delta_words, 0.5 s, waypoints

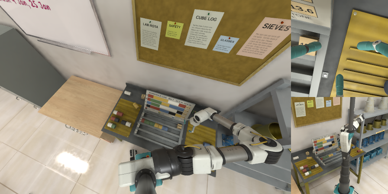R 427 1082 308, 3 100 3, 80 -1 -60, 76, tips 0 -45 199, 38 22 199, -38 22 199. Base. Head -10 59. Camera 1190, -1 86 51, 100 1 0

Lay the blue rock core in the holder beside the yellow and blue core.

R right 100 down 10 away 10 tipaway 3 cw 39 close 1t500500500i500500500m500500500 B500500500
